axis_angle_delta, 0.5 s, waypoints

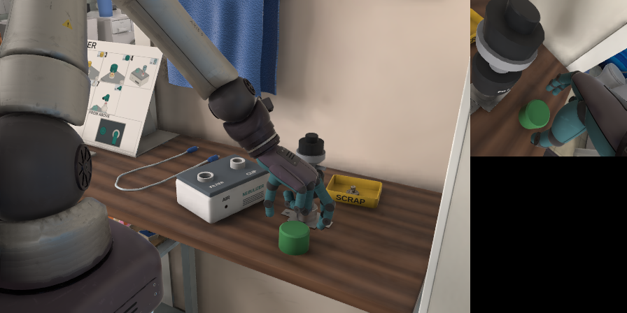R 455 -130 67, -1 0 -100, 17 -99 0, 79, tips 15 0 124, 24 94 125, 7 94 125, -10 41 66, -22 39 59. Base. Camera -189 -396 489, 78 47 -41, 51 -86 -1

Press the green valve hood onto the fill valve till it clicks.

position: 0.0 0.1 -3.5; gripper: 6.1; thumb: 0.0 1.0 0.0; index: 0.0 -1.1 0.0; middle: 0.0 -0.9 0.0; ring: 0.0 0.0 0.0; little: 0.0 0.0 0.0
base: 0.0 0.0 0.0
